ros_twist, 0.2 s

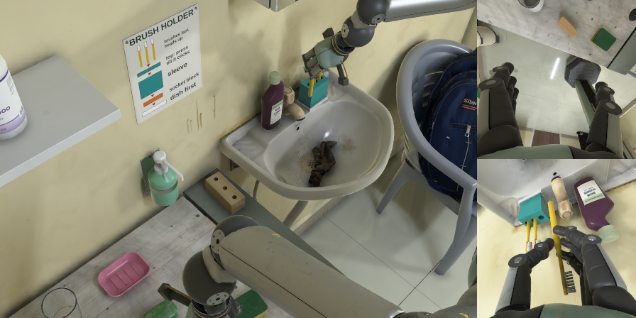R 664 -370 300, 49 -22 -84, 53 84 8, 7, tips 0 -12 145, 23 4 145, 0 13 148, -23 5 145. L 459 446 338, 0 0 -100, 0 -100 0, 126, tips 0 76 145, 23 -74 147, 0 -74 147, -23 -74 147. Base. Camera 233 755 1259, 34 -57 -75, -85 -53 1

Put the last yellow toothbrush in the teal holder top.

right_twist: {linear: {x: 0.010, y: -0.154, z: 0.011}, angular: {x: 0.00, y: 0.00, z: 0.00}}
right_gripper: {position: 0.000}
right_thumb: {thumb_x: 0.000, thumb_y: 0.000, thumb_z: 0.000}
right_index: {index_x: 0.000, index_y: 0.000, index_z: 0.000}
right_middle: {middle_x: 0.000, middle_y: 0.000, middle_z: 0.000}
right_ring: {ring_x: 0.000, ring_y: 0.000, ring_z: 0.000}
left_twist: {linear: {x: -0.001, y: -0.002, z: 0.001}, angular: {x: 0.00, y: 0.00, z: 0.00}}
left_gripper: {position: 0.126}
left_thumb: {thumb_x: 0.000, thumb_y: 0.000, thumb_z: 0.000}
left_index: {index_x: 0.000, index_y: 0.000, index_z: 0.000}
left_middle: {middle_x: 0.000, middle_y: 0.000, middle_z: 0.000}
left_ring: {ring_x: 0.000, ring_y: 0.000, ring_z: 0.000}
cmd_vel: {linear: {x: 0.000, y: 0.000}, angular: {z: 0.00}}
